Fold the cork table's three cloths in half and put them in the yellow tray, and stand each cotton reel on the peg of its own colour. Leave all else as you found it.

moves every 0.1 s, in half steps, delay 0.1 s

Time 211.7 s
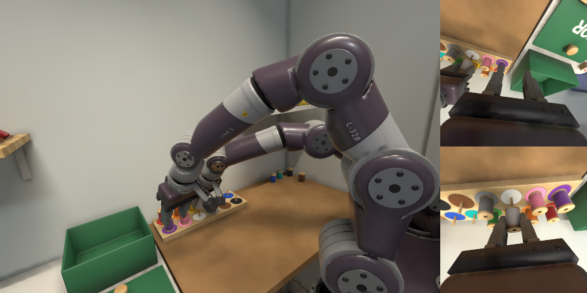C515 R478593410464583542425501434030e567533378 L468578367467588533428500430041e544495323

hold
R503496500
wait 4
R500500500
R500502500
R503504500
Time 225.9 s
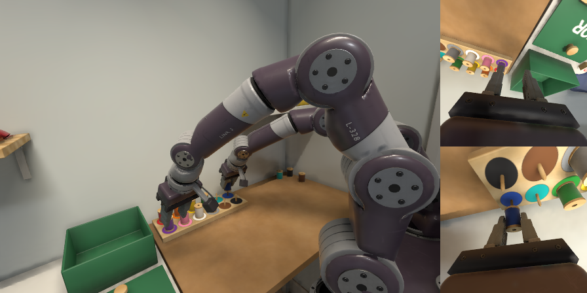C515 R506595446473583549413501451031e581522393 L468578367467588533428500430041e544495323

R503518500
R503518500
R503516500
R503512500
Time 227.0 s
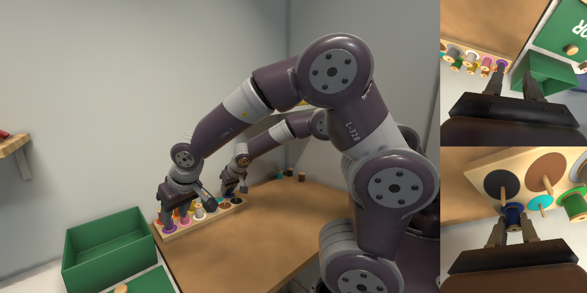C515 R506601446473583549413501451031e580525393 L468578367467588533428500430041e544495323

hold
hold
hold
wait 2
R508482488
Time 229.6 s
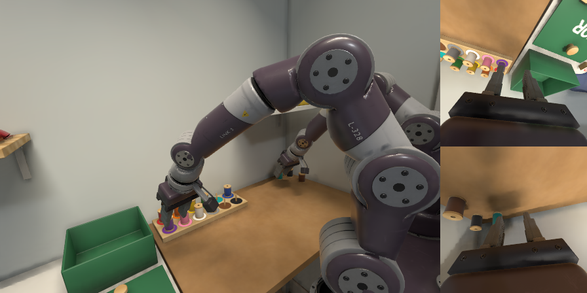C515 R571598472474583549412500453041e615504399 L468578367467588534428500430041e544496323

R535508560502506499500
R523506552502506499500
R514504538
R507500520500502500500
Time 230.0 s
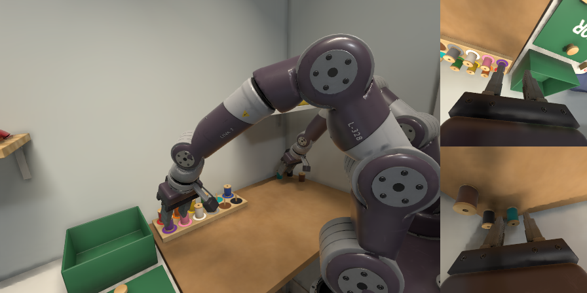C515 R577600483476583550410501457041e615505407 L468578367467588533428500430041e544496323

R504498507
hold
hold
hold
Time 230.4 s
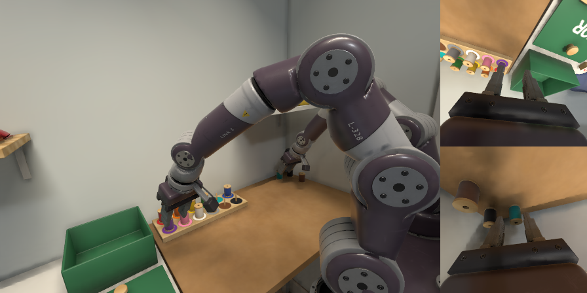C515 R578600485477583550410500457041e615506409 L468578367467588533428500430041e544496323

hold
hold
R499498498
hold
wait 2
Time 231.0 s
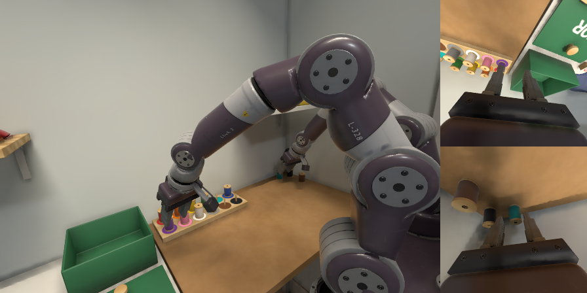C515 R578600485477583550410500457041e615506409 L468578367467588533428500430041e544496323

R498502501
R497506505
R495512512
R493514516
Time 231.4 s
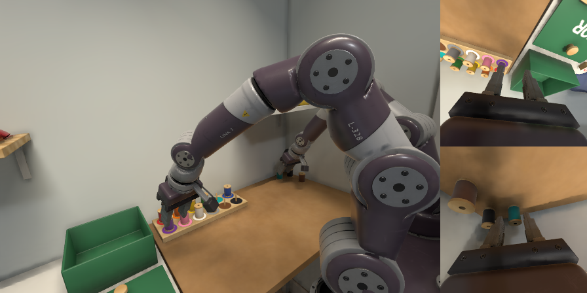C515 R577601486477583550410501457041e615507410 L468578367467588533428500430041e544496323

R493516516
R492516515
R493514514
R493512514
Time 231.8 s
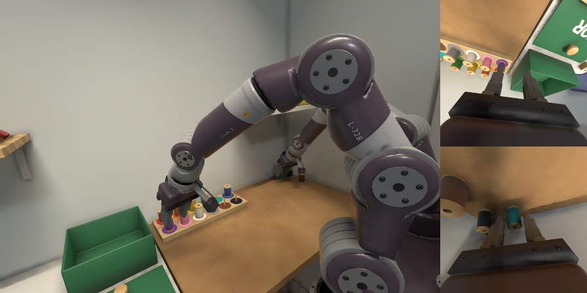C515 R575605489477583550410500457041e613510414 L468578367467588533428500430041e544496323

R495510510
R495506507
hold
hold
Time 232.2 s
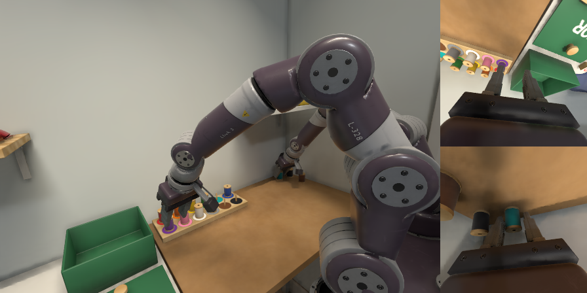C515 R573607492477583550410500457041e611513417 L468578367467588533428500430041e544496323

hold
R502498499500500500497
hold
R502498499501500502497
hold
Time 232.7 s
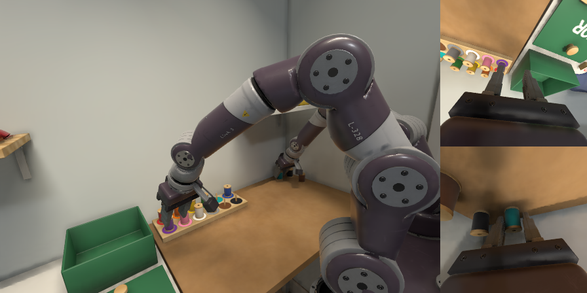C515 R573607492477583550410500457036e611513417 L468578367467588533428500430041e544496323

R502498499500500500497
hold
R502498499500500500497
hold
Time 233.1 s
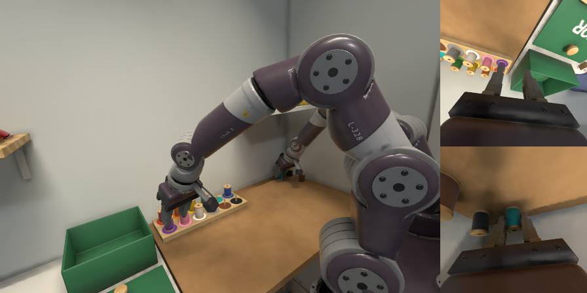C515 R574607492476583551410500457032e611513417 L468578367467588533428500430041e544496323

hold
R502498499500500500497
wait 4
R500488487
R496478474500498500500
R490474454500496500500
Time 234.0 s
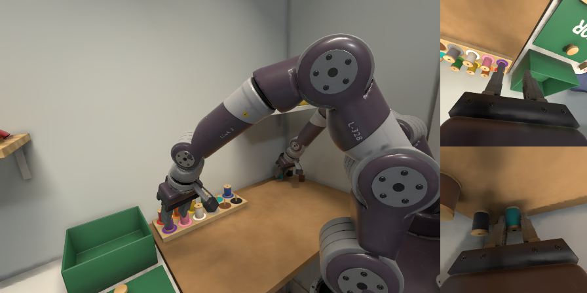C515 R574606491476583551410500457031e611512416 L468578367467588533428500430041e544496323

R482476436500492500500
R478480427500492500500
R473484425500492500500
R468484428500492500500
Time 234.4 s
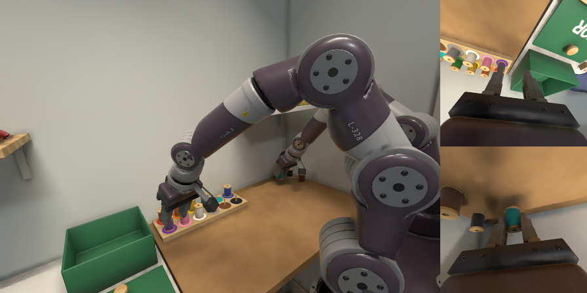C515 R570601479474583550412501453031e613507407 L468578367467588533428500430041e544496323

R460484431498492501500
R450484438497492500500
R442484441497494500500
R438484445498494501500
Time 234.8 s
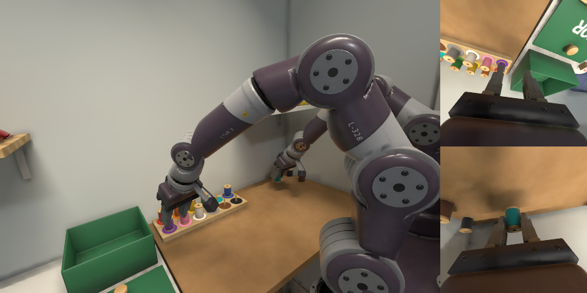C515 R562598465472583548414501448031e613505397 L468578367467588533428500430041e544496324

R438482448500494500500
R438482448500494500500
R438482448498494501500
R439484447498494501500
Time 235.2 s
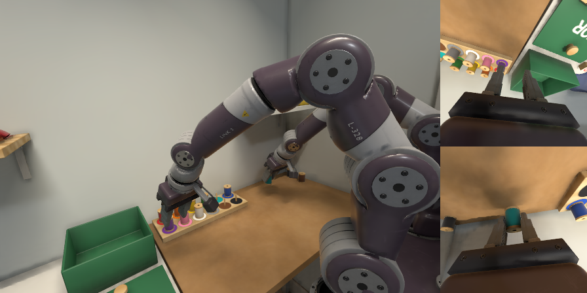C515 R549595454470583547416501445031e610506392 L468578367467588533428500430041e544496324

R439482450498494501500
R436484452498494501500
R436488455498494501500
R432492460
